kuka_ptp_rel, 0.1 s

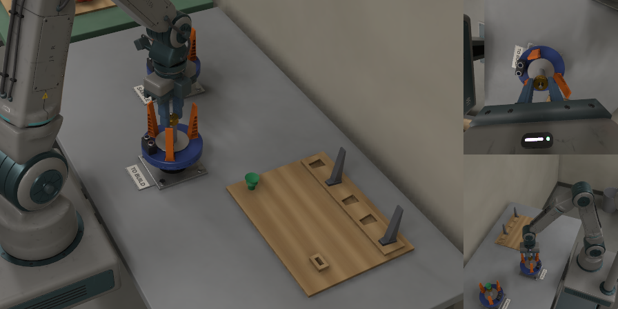R joints -19 12 3 128 -1 39 -88, 401 141 145, 0 0 -100, 93 37 0, 29. Torso joints 552. Base. Camera -86 -939 1113, 38 64 -67, 88 -48 4

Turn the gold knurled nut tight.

PTP_REL {A1 -1.72, A2 -0.07, A3 -1.78, A4 0.11, A5 0.36, A6 -0.22, A7 11.58}
GRIP(0.0)
